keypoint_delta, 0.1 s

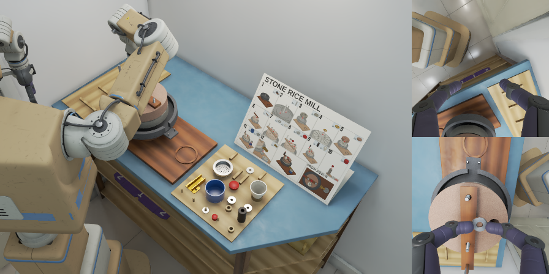R -225 989 1036, -1 100 -2, -66 -2 -75, 16, tips 0 -18 130, 0 15 130. L -587 974 994, -1 100 0, -39 0 92, 61, tips 0 39 146, 0 -39 146. Base. Camera 1229, 0 77 64, 100 0 0

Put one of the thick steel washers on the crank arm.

R473502542492499490511500513t500502499i500496498 L500500500498500504502500496t500500500i500500500 B500500500
